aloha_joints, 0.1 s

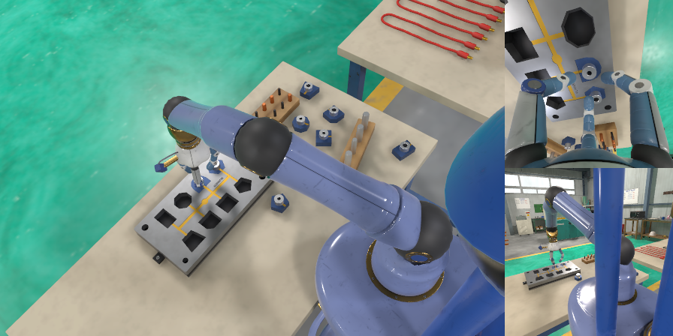R joints -28 50 -32 82 30 55 32, 607 78 932, 3 0 -100, 73 -69 2, 44, tips 0 -30 146, 26 15 146, -25 15 146. Torso joints 586. Base. Camera -5 428 1965, 41 -36 -84, -76 -64 -10
[-0.492, 0.880, -0.563, 1.431, 0.528, 0.953, 0.552, 0.31, 0.000, -0.030, 0.146, 0.026, 0.015, 0.146, -0.025, 0.015, 0.146, 0.586, 0.000, 0.000, 0.000]

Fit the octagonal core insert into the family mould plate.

[-0.421, 0.836, -0.558, 1.512, 0.522, 0.916, 0.456, 0.41, 0.000, -0.037, 0.147, 0.032, 0.018, 0.147, -0.033, 0.019, 0.146, 0.586, 0.000, 0.000, 0.000]
